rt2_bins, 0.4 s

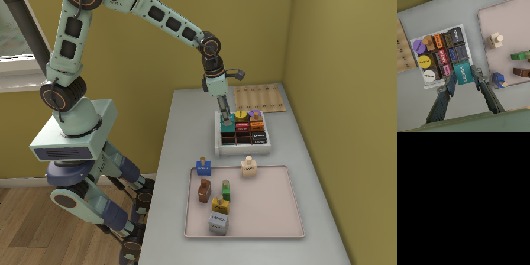R 560 49 994, 18 0 -98, 0 -100 0, 39. Base. Camera 548 -723 1589, -10 75 -65, 99 4 -10

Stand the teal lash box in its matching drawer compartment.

0 128 128 116 128 128 128 187 128 128 128
